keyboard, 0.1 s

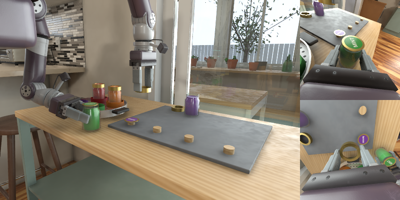R -22 109 706, 0 100 0, -55 1 -84, 57. L -193 197 638, 92 32 -21, -22 -1 -98, 59. Base. Camera 245, 0 22 98, 100 -2 0

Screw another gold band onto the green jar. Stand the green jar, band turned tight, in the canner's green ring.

R> a18 s7 q11 x10 L> x10
